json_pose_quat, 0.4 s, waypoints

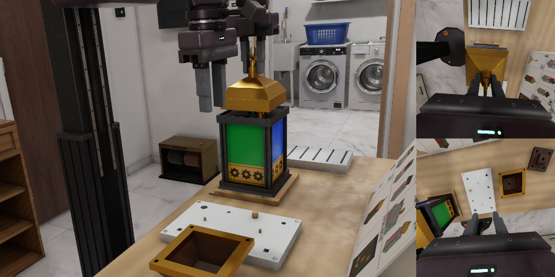R 461 -243 247, 0 0 -100, -9 -100 0, 34. L 434 19 272, 0 1 -100, 100 -4 0, 23. Base. Camera 758 -798 376, -47 83 -29, 88 47 -6
{"right": {"position": [0.461, -0.243, 0.247], "rotation": [0.001, -0.999, 0.045, -0.001], "gripper": 0.034}, "left": {"position": [0.434, 0.019, 0.272], "rotation": [0.005, -0.720, -0.694, -0.004], "gripper": 0.023}, "base": [0.000, 0.000, 0.000]}

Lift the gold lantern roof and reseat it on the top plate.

{"right": {"position": [0.462, -0.243, 0.247]}, "left": {"position": [0.433, 0.018, 0.254], "rotation": [0.006, -0.720, -0.694, -0.004], "gripper": 0.000}}
